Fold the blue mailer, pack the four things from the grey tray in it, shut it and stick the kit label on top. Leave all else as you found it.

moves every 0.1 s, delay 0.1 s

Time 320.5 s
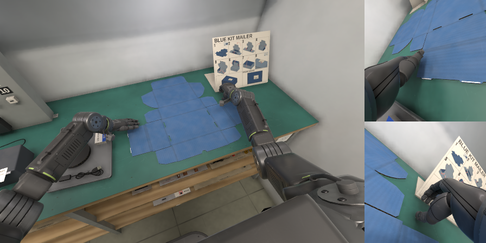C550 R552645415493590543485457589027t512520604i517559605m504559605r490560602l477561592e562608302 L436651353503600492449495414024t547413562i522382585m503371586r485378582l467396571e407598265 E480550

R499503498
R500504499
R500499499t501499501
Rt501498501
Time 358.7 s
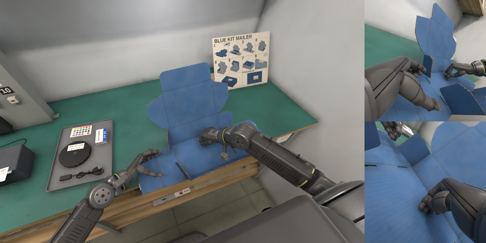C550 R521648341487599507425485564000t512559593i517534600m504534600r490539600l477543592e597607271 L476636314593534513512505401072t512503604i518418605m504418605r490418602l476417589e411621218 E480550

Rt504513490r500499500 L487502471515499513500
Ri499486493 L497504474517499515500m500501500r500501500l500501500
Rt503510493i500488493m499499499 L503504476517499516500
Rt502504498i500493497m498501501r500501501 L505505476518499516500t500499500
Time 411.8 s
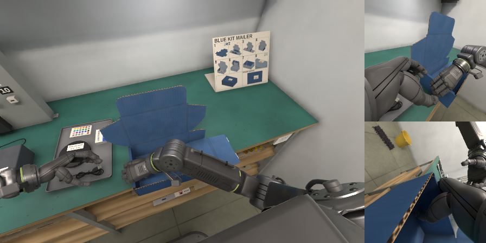C550 R458641306468590531412485455024t513522605i518560605m503557605r490557602l477558592e559622283 L434612297577564492482509402053t513494605i518428606m504428605r490427602l477426592e379589206 E480550

R502474497502503503500t500498500i500499500m500502500r500502500l500503500
R502463497502505504500
R503460497501507505500t500497500i500503500m500503500r500503500l500503500 L503499500501501502500i500499500r500501500
R508461499497510505500t500498500 L507500501502501506500t500495500i500501500m500502500
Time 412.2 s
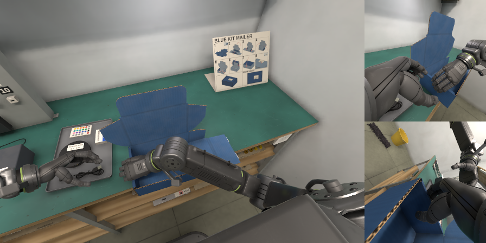C550 R458633305466588534411483458026t513520604i518558605m503559605r490559602l477561592e560622283 L434612297577564492482509402053t513494605i518428606m504428605r490427602l477426592e379589206 E480550

R513468501492512505500t500497500i500503500m500503500r500503500l500503500 L513500503504502511500t500498500i500502500m500501500r500502500l500501500
R519478504487514505500 L520500504506503516500t500494500m500502500
R523487506484515505500t500497500i500502500m500502500r500503500l500502500 L524501505507503520500t500501500i500499500m500501500l500501500
R525493507482515504500r500502500e514503483 L527501505508504522500t500498500i500500499r500501500l500502500
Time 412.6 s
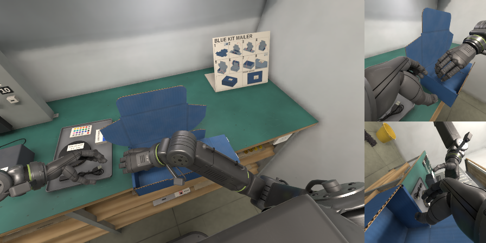C550 R462623306466589530408474472032t513517604i518562605m503562605r490562602l477564592e561622282 L438613298568573493478511403047t513489605i518429606m504430605r490429602l477427592e379588208 E480550

R525495507482515504500t500497500i500503500m500503500r500502500l500502500e514503483 L527501506509504523500t500493499i500504499m500503499r500502500l500502500
R525495507482515504500t500498500i500502500 L527501506509504523500t500499500i500502500m500502500
R525495507482516504500t500497500i500503500m500503500r500502500l500503500 L527501506509504523500t500497500i500502500m500502500r500502500l500502500
R525496507481516504500t500498500r500502500 L527501506509503523500t500503500i500501500
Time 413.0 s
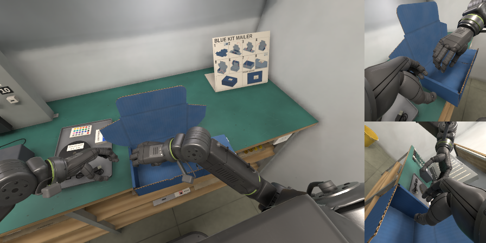C550 R470621308465592517406466494038t512514604i518564605m503565605r489564602l477566592e565623276 L446614300547588498471513405042t513486604i518431605m504432605r490431602l477429592e380591215 E480550

R526496507481516504500t500497500i500502500m500502500r500503500l500503500 L527501506509503523500t500501500i500501500r500502500l500502500
R526496507482515504500t500498500 L527501506509503523500i500502500m500501500
R525496507482515504500t500498500i500503500m500502500r500503500l500502500 L528502507509504522500t500498500i500504500m500503500r500504500l500503500
R525496507482515504500i500502500 L530504509508504519500t500494500m500502500e521515540
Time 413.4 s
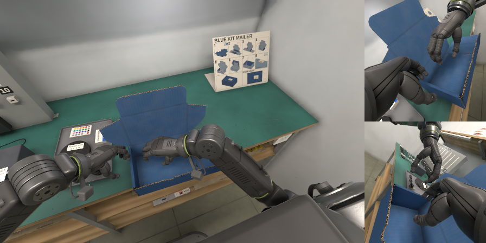C550 R478620310463593504409463518043t512511604i518567605m503567605r489567602l477570592e570623271 L454616303523597506464514408042t513488604i518433605m504433605r490433602l477432592e384598226 E480550

R525496507481515504500t500497500i500503500m500503500r500503500l500502500 L532506512506503516500t499500500i500501500r500502500l500501500e520509542
R525496507481516504500e515497487 L532508515504502510500t500499500i500501500m500501500r500503500l500503500e518504541
R526497507481516504500t500497500i500503500m500503500r500502500l500503500e521492491 L531509516502501506500t501487497i500507499m500504499r500505500l500505500e516500538
R526497507482516504500l500502500e521492491 L530510516t500497500i500503500m500503500r500503500l500503500e514498534
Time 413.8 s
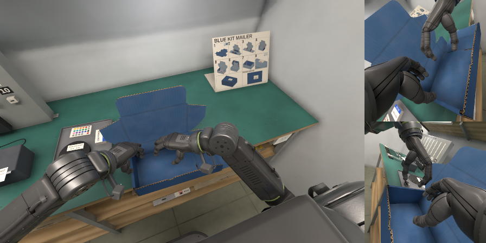C550 R486619312458590491416465542048t512509604i518570605m503570605r489570602l477572592e574622266 L463618307507599512458514410037t512485604i518436605m504435605r490437602l477435592e391602239 E480550

R530498507482515505500t500497500i500503500m501503500r500503500l500503500e521492486 L528511516501500501500t500497500i500504500m500504500r500505500l499505500e514498530
R539500507483515506500r500503500e524491476 L524513514t500500501i500503501m500504501e514501522
R549504508484514508500t500497500i500503500m500503500r500504500l500502500e528488466 L519516512m500504500r500505500l500505500
R559508507487513509500t501496500i500503500m500503500r500503500l500502499e530484458 L515518509t500497500i500504500m500505500r500504500l500504500
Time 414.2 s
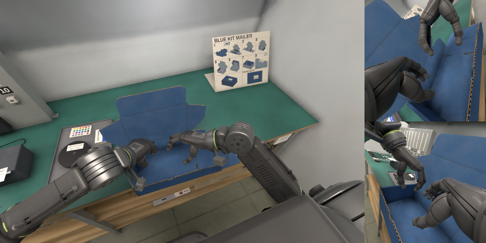C550 R496618314450584481427471562054t512506605i518573605m504573605r489573602l477576591e582619261 L472622312505599512458513410025t513479604i518441605m504440605r490442602l477440592e396602249 E480550

R565511507489511510500i500503500m500503500r500503500l500502499e528482454 L510521507t500497500i500506500m500505500r500505500l500505500
R569513507492511510500t500496500i500504500m500504500r500504500l499504498e522483454 L506523504t500496500i500506500m500505500l500504500
R570514507493510511500t500497500e515485458 L502526502i500505500m500505500r500505500l500505500
R570515507493510511500t500496500i500504500m500504500r500504500l499506498e508489464 L500527501t500497500i500504500m500505500
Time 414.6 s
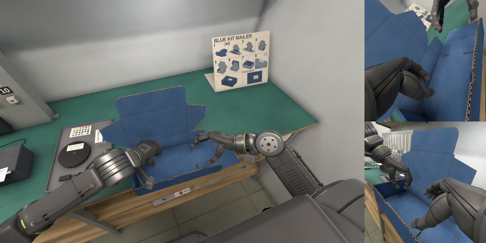C550 R517621316438575478440471574062t513502605i518577605m503577605r489578602l478575591e590614247 L475629315505599512458514410016t513475604i518448606m504446605r490447602l477446592e399604250 E480550

R566514506494509510500t500497500m500503500l499506498 L499527501t500496500i500506500m500505500r500505500l500505500
R557512505495508508500t500497500i500503500m500503500r500503500l499505498 L499527501i500506500m500505500r500506500l500505500
R543509503496506506500t500498500m500502500l500503499 L499527501t499496500i500506500m500505500r500506500l500505500
R526506501 L499527500t499496500i500505500m500505500r500505500l500505500
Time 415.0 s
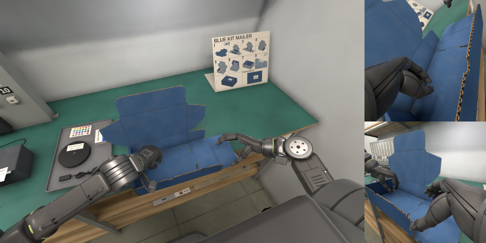C550 R537625318428566480451470582070t513498605i518581605m503581605r489581602l476581589e592611237 L475638316505599513458514410005t513471604i518454606m504452605r490454603l477452592e401607248 E480550

L499526499t500496500m500505500
L499525499t500496500
L499522499t500496500
R500499499 L500514499t500495499i500502499m500501499
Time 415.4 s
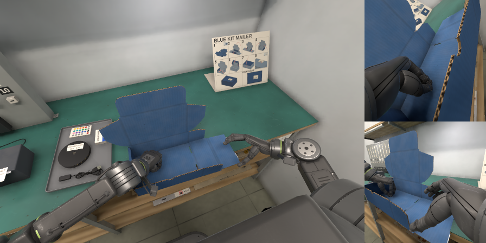C550 R542626319426564481453471583072t513497605i518581605m503581605r489582602l477582589e592611235 L475646316506599513458514410000t512467604i518458605m504458606r490458603l477456592e402610245 E480550

Lt502486495i499508497m500504498
Lt505474486i498516492m500509495
Lt508464474i497523487m501513493
Lt508464474
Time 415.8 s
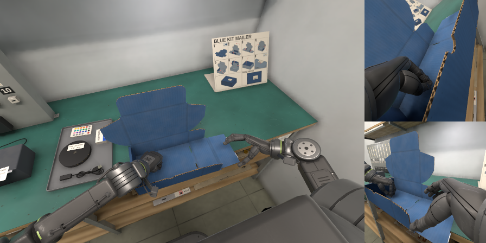C549 R542626319426564481453471583072t513497605i518581605m503581605r489582602l477582589e592611237 L475647316506599513458514410000t511461603i518460605m502460604r490458603l477456592e402610246 E480550

Lt508468476m502509495
Lt507472480i498516490m502508496
Lt506473482i498515491m501507496
R497500502 Lt508469477i497518489m502509495
hold
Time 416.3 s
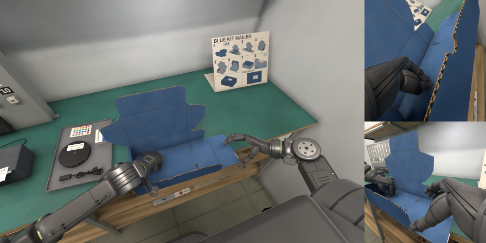C550 R542626319426564481453471583072t513497605i518581605m503581605r489582602l477582589e592611236 L475647317506599513458515410000t511459601i517463604m503461603r490458602l477456592e402610245 E480550

hold
Lt507472481i498516491m502508496
Lt505480487i499511494m502506498
Lt503488492i499507496m501503499
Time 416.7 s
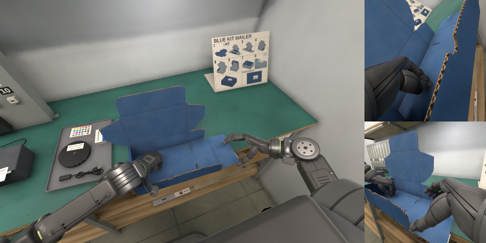C550 R541626319426564481453471583072t513497605i518581605m503581605r489582602l477582589e592611237 L475647317506599513458515410000t511457601i517463603m502461603r490458602l477456592e402610245 E480550

Lt501495497i501502499m501501500
Lt500504500i503498501m500499501 E510500
Lt499505501i503497502m500499502 E535500
Li502496502 E568500
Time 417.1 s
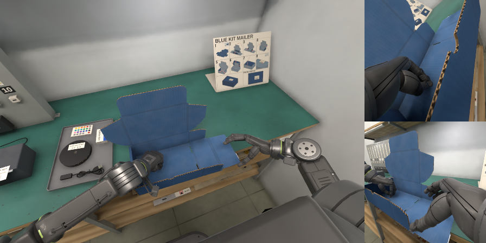C550 R543626318425564482455471584072t513497605i518581605m503581605r489582602l477582589e592611234 L477647317506599513456515411000t512459600i518463603m503461603r490458602l477456592e402610247 E481550

L499509498t498503500i503495502m499498502 E595500
Lt498503500 E605500
Lt497503500 E592500
Lt497503500 E561500
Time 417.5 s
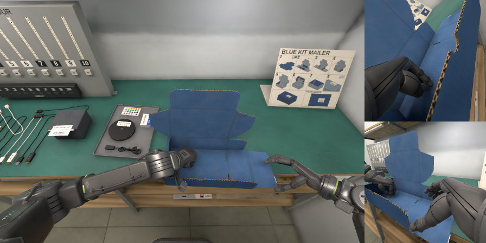C550 R572626295424564511489471595072t513497605i518581605m503581605r489582602l477582589e587611199 L510647318511599510427515434000t511460600i519464603m503461603r490458602l477456592e415610281 E503550

Li503494502
Lt496504500m499497503
hold
Li504493502
